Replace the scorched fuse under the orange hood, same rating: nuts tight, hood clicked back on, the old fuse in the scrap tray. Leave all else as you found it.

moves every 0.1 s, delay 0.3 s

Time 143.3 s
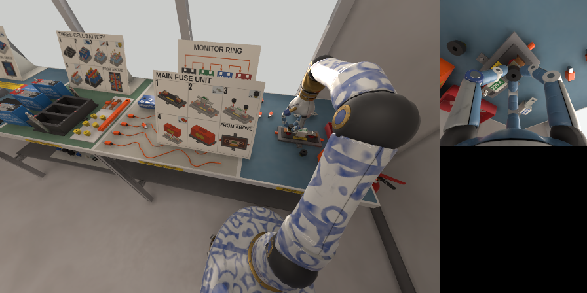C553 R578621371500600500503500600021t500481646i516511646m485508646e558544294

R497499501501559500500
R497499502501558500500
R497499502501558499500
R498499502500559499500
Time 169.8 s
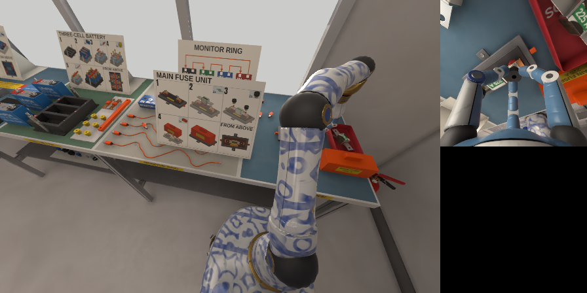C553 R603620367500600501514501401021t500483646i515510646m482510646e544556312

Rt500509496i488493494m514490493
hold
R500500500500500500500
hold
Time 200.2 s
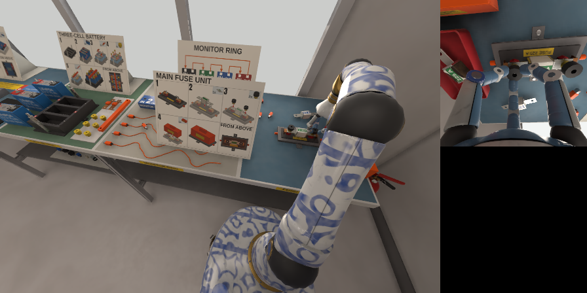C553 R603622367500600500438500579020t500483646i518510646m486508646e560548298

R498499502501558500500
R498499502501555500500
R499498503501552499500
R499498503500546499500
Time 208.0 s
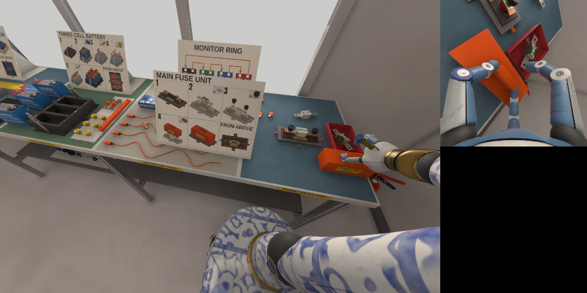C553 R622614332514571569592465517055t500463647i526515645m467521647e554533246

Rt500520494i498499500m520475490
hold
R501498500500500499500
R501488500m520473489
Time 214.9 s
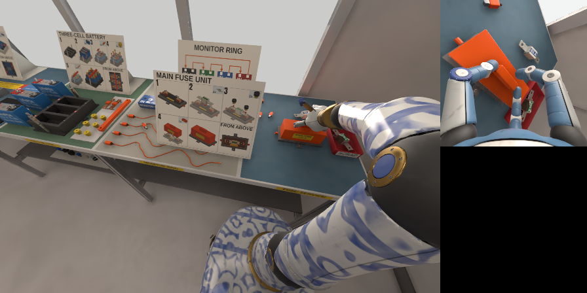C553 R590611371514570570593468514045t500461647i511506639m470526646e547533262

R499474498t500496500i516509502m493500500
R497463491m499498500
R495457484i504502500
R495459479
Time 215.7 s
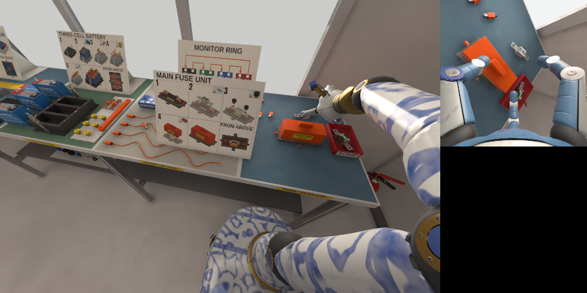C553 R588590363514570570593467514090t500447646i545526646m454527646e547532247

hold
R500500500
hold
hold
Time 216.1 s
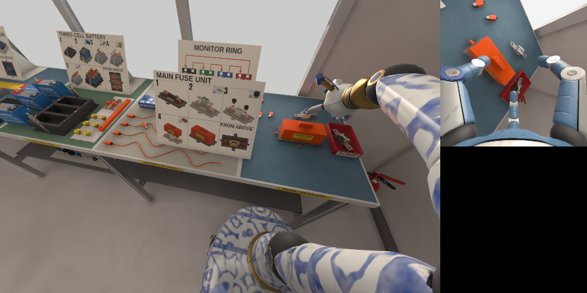C553 R587584358514570570593467514090t500447646i546526646m454527646e546533240

hold
hold
hold
hold
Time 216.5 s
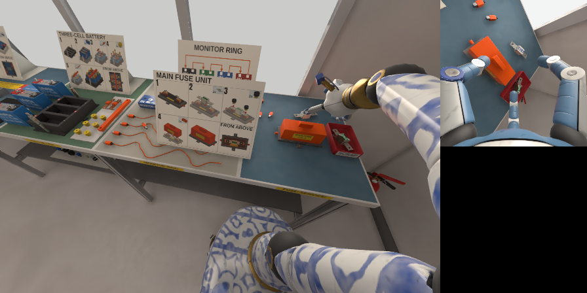C553 R587584358514570570593467514090t500447646i546526646m454527646e546533240

hold
hold
hold
hold
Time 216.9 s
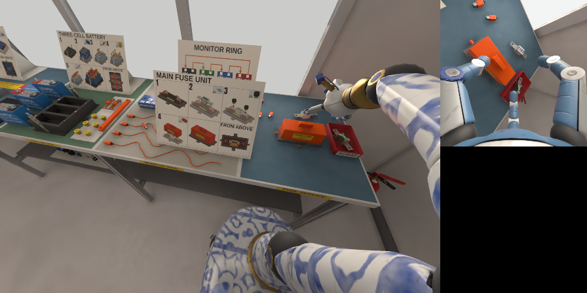C553 R587584358514570570593467514090t500447646i546526646m454527646e546533240

done
